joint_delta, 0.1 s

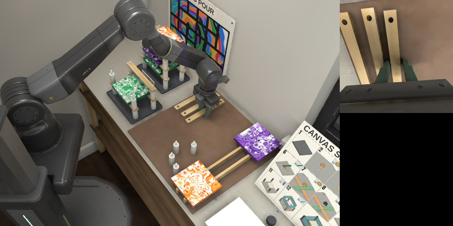R joints 65 70 59 0 51 -11, 271 -605 820, 0 0 -100, -81 -58 0, 31. Torso joints 538. Base. Camera -627 -461 1919, 63 0 -78, 0 -100 0

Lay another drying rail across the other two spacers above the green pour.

R499499502499496501500 B500500500
